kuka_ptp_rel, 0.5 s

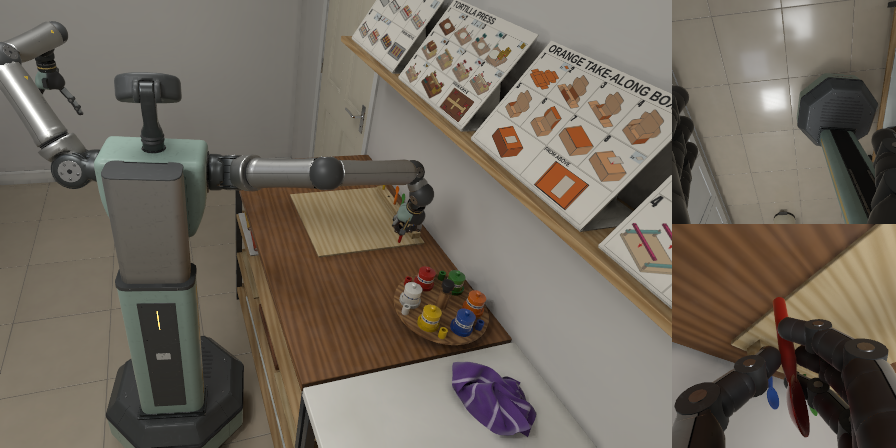R joints 59 137 -87 65 -62 50 -28, 11 -828 150, 45 -7 -89, 44 89 15, 8, tips 0 -11 145, 23 5 146, 0 15 147, -23 6 146. L joints -18 147 21 87 -84 53 -159, 490 412 319, 0 0 -100, 0 -100 0, 126, tips 0 76 145, 23 -74 147, 0 -74 147, -23 -74 147. Torso joints 684. Base. Camera -1278 -278 1104, 79 -18 -58, -14 -98 12

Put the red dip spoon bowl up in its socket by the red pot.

R: PTP_REL {A1 -1.42, A2 0.42, A3 -15.50, A4 -13.45, A5 3.37, A6 15.23, A7 -8.73}
R: GRIP(0.0)
